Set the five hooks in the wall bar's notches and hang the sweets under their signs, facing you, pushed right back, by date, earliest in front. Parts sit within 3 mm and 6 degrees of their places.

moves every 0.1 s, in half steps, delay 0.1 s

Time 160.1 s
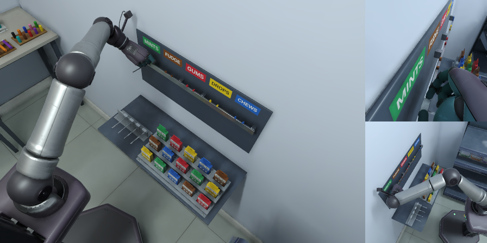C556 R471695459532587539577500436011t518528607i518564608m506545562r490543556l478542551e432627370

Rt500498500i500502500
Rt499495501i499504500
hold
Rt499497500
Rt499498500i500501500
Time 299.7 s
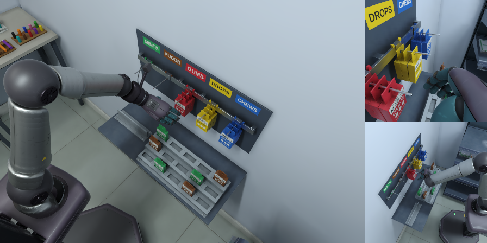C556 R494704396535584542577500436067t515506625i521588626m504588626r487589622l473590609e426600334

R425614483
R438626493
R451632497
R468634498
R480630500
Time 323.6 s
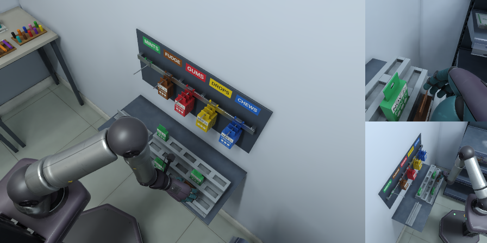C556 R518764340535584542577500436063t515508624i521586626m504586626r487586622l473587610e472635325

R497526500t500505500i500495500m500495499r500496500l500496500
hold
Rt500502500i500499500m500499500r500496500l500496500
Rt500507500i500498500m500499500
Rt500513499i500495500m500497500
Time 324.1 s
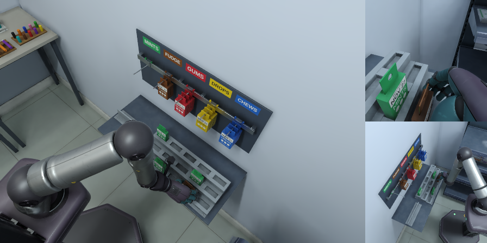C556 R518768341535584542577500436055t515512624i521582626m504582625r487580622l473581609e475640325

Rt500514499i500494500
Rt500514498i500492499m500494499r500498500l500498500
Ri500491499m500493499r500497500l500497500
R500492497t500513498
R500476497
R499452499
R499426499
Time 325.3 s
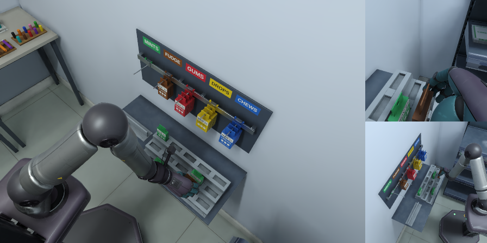C556 R518744341535584542577500436052t515514624i520581626m503581626r487576622l473578609e462621324

R475370532t500508499i500495499m501496499
R459392561e382430519
R441422586i500496500
R430448606
R424464614t500510499i500495500
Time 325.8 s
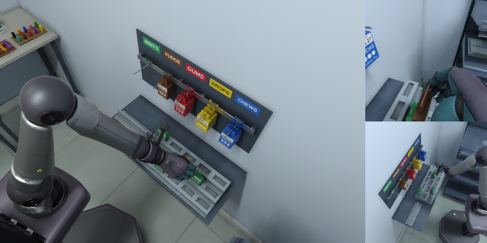C556 R511721351535584542577500436053t515513624i521581625m504581625r487576622l473578609e437603326

R421470617t500511499i500494500
R421472614t500512499m500495499
R421472614
R421474614
R421474617t501511499
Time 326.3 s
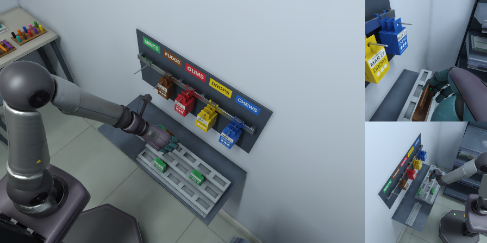C556 R495715375535584542577500436052t515514624i521581626m504581625r487576622l473578609e425600333

R420474616
R421472614t500510499
R421472614m500496499
R429472614t500509499
R445472613
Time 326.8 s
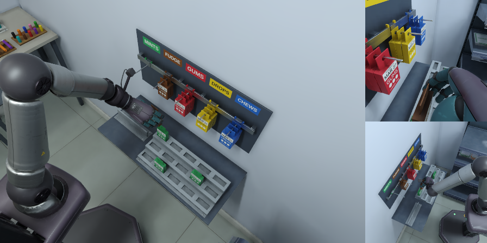C556 R479710400535584542577500436053t515514624i521581626m504581625r487576622l473578609e421601339

R467476598
R491480575
R507486545t501511499
hold
R507496507
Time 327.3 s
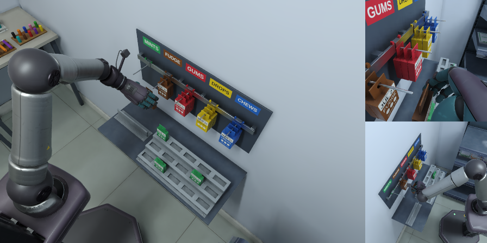C556 R474706417535584541577500436053t515513624i521581626m504581625r487576622l473578609e422604347

hold
hold
R500498497
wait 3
R502498496
hold
hold
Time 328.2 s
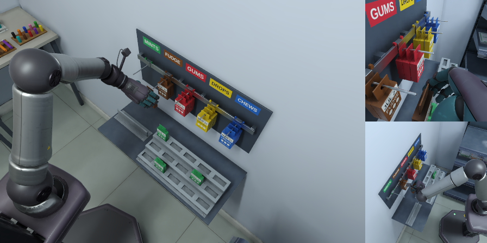C556 R475705418535584542577500436053t515513624i521581626m504581625r487576622l473578609e422605348

R510500504500498500500
R517502515
R528504526500496500500
R535504536
R537502539
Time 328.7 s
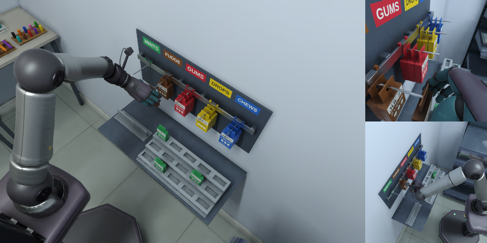C556 R477706421534584542578500437053t515513624i521581626m504581625r487576622l473578609e424606349

R537504539499498501500
R530504532
R522506523500500500500
R512504513
hold
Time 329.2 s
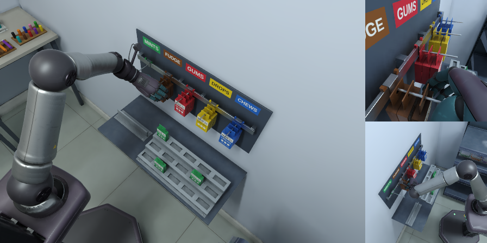C556 R484707428534584542578500438053t515513624i521581626m504581625r487576622l473578609e428610354

hold
hold
Rt500509499i500495499
Rt500504500i500498500m500498500
Rt500499500i500501500m500501500r500501500l500501500
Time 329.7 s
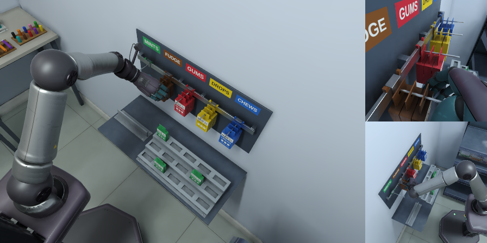C556 R484707429534584542578500438053t515513624i521581625m504581625r487576622l473578609e428611355

Rt500497500i500503500m500503500r500503500l500503500
Rt500495500i500505500m500505500r500505500l500505500
Rt500493500i500507500m500507500r500512500l500511500
Rt500495500i500504500m500504500l500510500
Ri500501500
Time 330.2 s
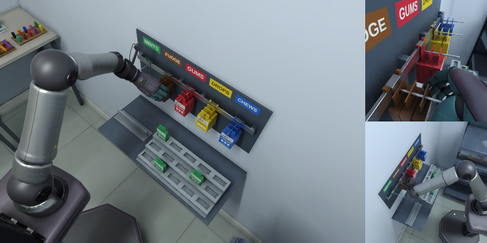C556 R484707429534584542578500438066t515507624i521588626m504588625r487584622l472587610e428611355

hold
hold
R500498497
R495490491
R488480484500502500500
R475472468
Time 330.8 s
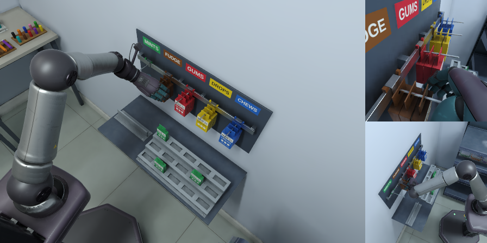C556 R484707428534584542578500438067t515505624i521588626m504588625r487588622l473588609e428611355

R463468452503504500500
R449478430
R443492408
R466510392
R501522385
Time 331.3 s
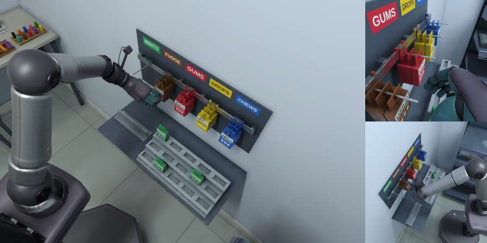C556 R475702416535584542577500436067t515505624i521588626m504588625r487588622l473588609e422604346

R541532386
R566536393
R580540399
R586540399
R587540400
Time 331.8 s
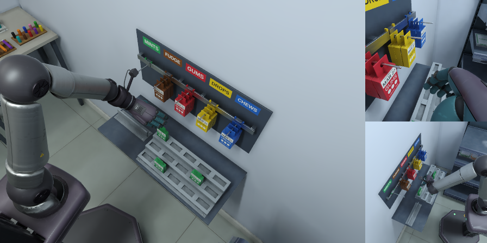C556 R485709394535584542577500436067t515505624i521588626m504588625r487588622l473588609e421600337

R587540400
R586540402
R587538400e550516488
R584540400
R586540399
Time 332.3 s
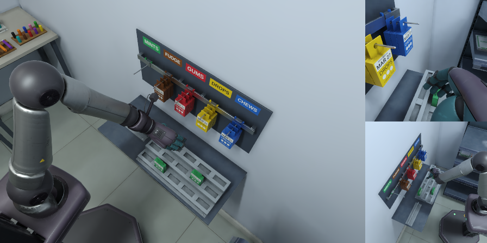C556 R504718374535584542577501436067t515505624i521588626m504588625r487588622l473588609e429602335

R584544400
R583548404
R576564414
R565582429
R546602450
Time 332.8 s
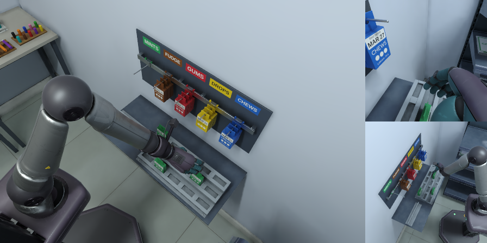C556 R521729355534584542577501436067t515505624i521588626m504588625r487588622l473588609e443608332

R529612472
R514598489e582578496
R503574497e558562500
R500542500e533536499
hold
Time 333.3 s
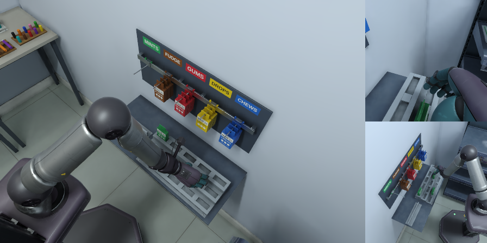C556 R527749350534584542577501436067t515505624i521588626m504588625r487588622l473588609e462623330

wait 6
R496500498
hold
hold
hold
R499510501
R500522503
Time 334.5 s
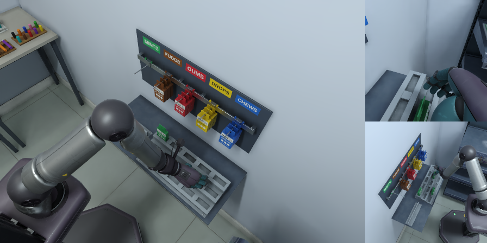C556 R527750350535584542577501436067t515505624i521588626m504588625r487588622l473588609e464625330

R501540504
R503550503t500506500i500496500m500495500r500495500l500498500
R501550501l500498500
R500540500t500506500i500496500m500495500r500495500
R497526500t500505500i500495500m500495500r500495500
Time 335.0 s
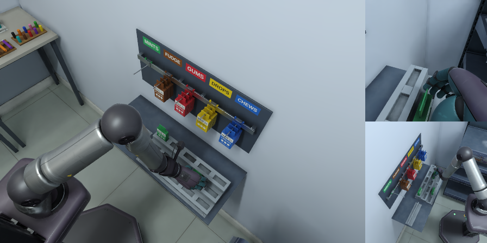C556 R527758351535584542577500436060t515509624i521585626m504585625r487585622l474584610e469632331

Rl499503498
Ri500499500m500499500r500496500l499497498
Rt500509500i500497500m500499500
Rt500514498i500494499m500497499r500498500
hold
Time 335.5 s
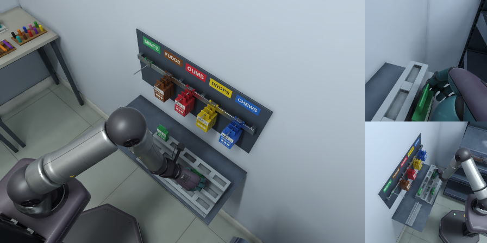C556 R527761351535584542577500436055t516512624i521582626m504582625r487579622l473580610e470635332

Rt500514498i499491499m500494499r500497500l500499500
Rm500493499
R499490499l500498500
R499478499
R499454499
R499430499
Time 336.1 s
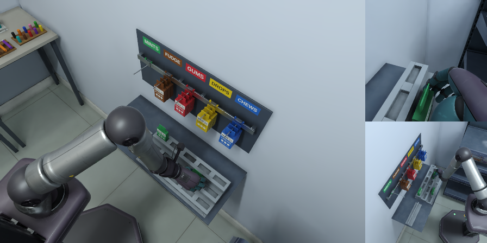C556 R527760351535584542577501436052t515514624i521582625m504582625r487576622l473578609e470634332

R499404499
R497384497t500512499i500493500m500495500
R494370503
R487364510
R470376526t500511499e391416505
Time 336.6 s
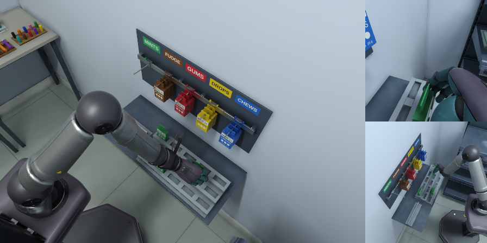C556 R527738351535584542577500436053t515514624i521582625m503582626r487576622l473577609e457618330

R448398550e396434513
R426426573t500510499i500494500e409452521
R413452589e424468525
R404468594
R403478595
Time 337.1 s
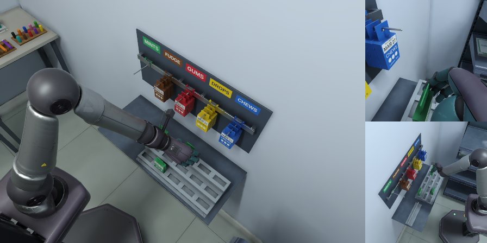C556 R515721364535584542577500436053t515514624i521582626m503582626r487576622l473577609e437604333

R402480597
R402480597
R402480597
R402478597
R402478597
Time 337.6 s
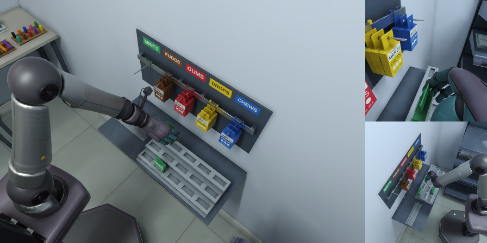C556 R494717385535584542577500436053t515514624i521582626m503582626r487576622l473577609e427602338

R402478597
R403480595
R403480595
R403480595
R402480597
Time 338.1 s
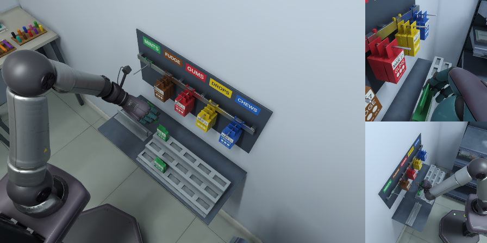C556 R474712405535584542577500436053t515514624i521582626m503582626r487576622l473577609e421603344

R402478597
R403480595
R414478596
R430478595
R458480584
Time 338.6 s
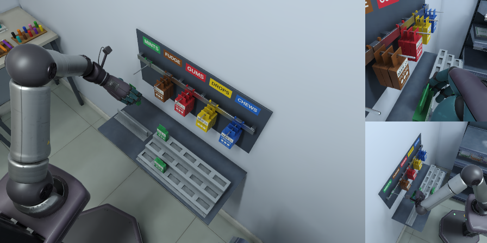C556 R454708426535584542577500436053t515514624i521582626m503582626r487576622l473577609e417607354

R487484565
R506488541
R509492519
hold
hold
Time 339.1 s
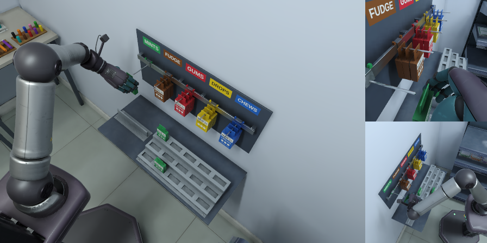C556 R451705437535584542577500436053t515514624i521582626m503582626r487576622l473577609e417611361

hold
hold
hold
R503498497
R504498496
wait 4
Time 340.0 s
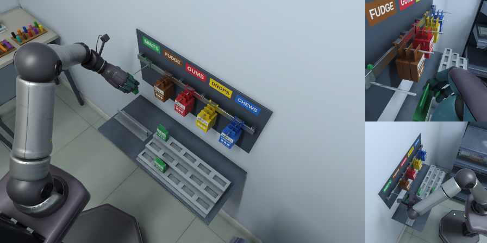C556 R452705437535584542577500436053t515514624i521582626m503582626r487576622l473577609e417611361

R508500506
R518500516500498500500
R532502530499498499500
R540502542500498497500
R552504558
R562506568
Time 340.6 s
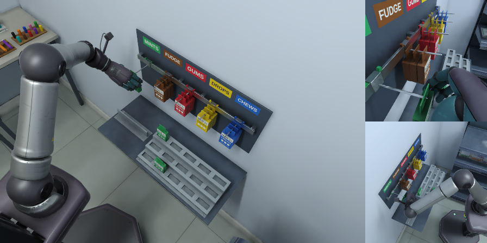C556 R456706441535584542577499437053t515514624i521582626m503582626r487576622l473577609e419614363

R559506565501500499500
R551506554
R537506539
R526506525
R515504513
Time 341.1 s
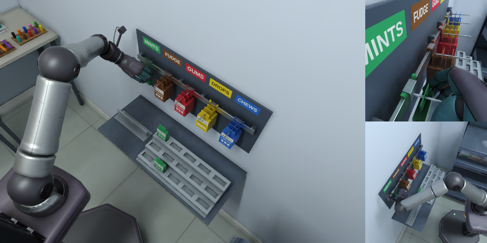C556 R467707454536583542577499437053t515514624i521582626m503582626r487576622l473577609e423623371

R507500504503500500500
R503500500
hold
hold
Rt501505500i500497500m500498500
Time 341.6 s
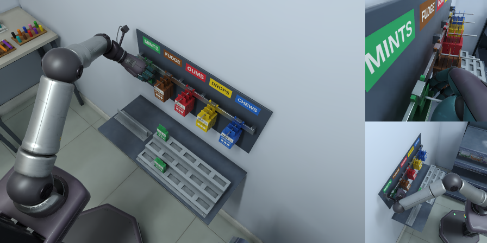C556 R469708456536583543577500437053t515514624i521582626m503582626r487576622l473577609e424625373

Rt499500500i500500501m500499500
R500498497t500498500i500502500m500502500r500502500l500502500
Rt500496500i500504500m500504500r500505500l500505500
Rt500492500i500507499m500507500r500512500l500512500
Rt500493500l501508501
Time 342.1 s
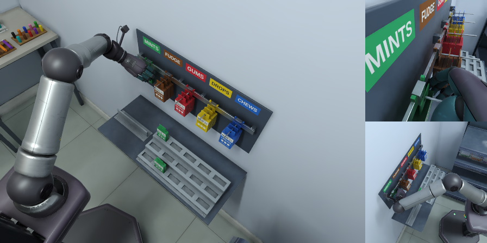C556 R469708456536583543577500437059t515511624i521585626m503585626r487579622l473581609e424625372

Rt500496500i500502500m500502500
Ri500499500l500502500
Rm501499499
Rt500501500
R496492493
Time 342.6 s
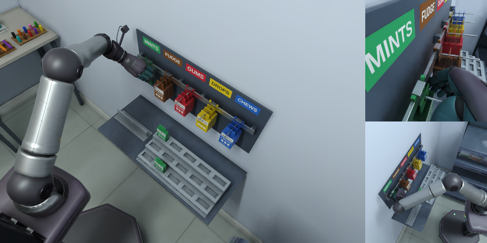C556 R469708456536583543577500437067t515505624i521588626m504588625r487588622l473590609e424625372

R490482484
R477472470499502501500
R463468452
R446472432
R430484412499500501500
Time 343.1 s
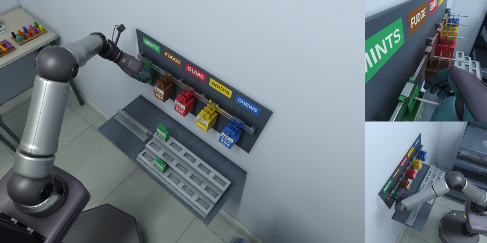C556 R464704451536583542577500436067t515506624i521588626m504588625r487588622l473590609e422621369

R423496394
R428506381
R455516372
R493528371
R530538369
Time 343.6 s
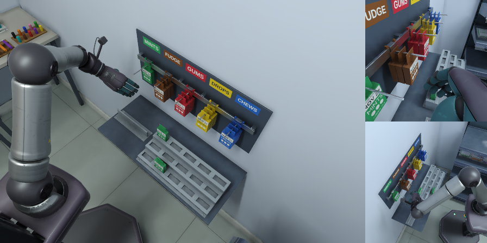C556 R451704429535583542577500436067t515506624i521588626m504588625r487588622l473590609e417609357

R554544374
R564546376
R568546377
R568546377
R571544377
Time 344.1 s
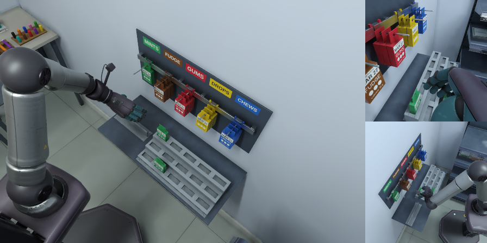C556 R462714404535584542577500436067t515506624i521588626m504588625r487588622l473590609e418603346

R569546379
R569546379
R566552381
R562562385
R555582401
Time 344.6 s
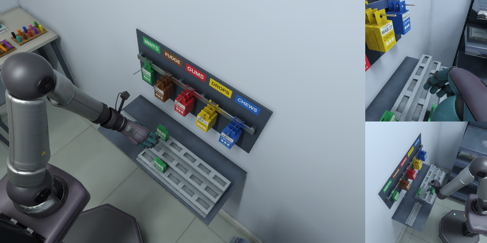C556 R477724379535584542577500436067t515506624i521588626m504588625r487588622l473590609e422602341

R543604426
R529622453
R515632478
R507620490
R501594499
